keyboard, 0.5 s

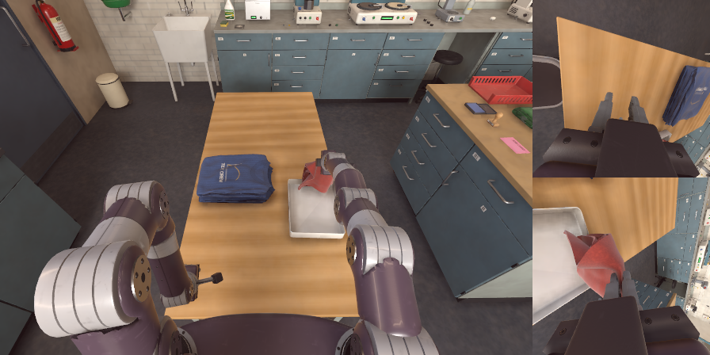R 247 745 752, 5 71 70, 2 -71 71, 9. L -235 824 297, -8 88 47, 1 -47 88, 31. Base. Head 0 48. Camera 1758, 0 74 67, 100 0 0

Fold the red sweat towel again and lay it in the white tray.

R> r1 x4
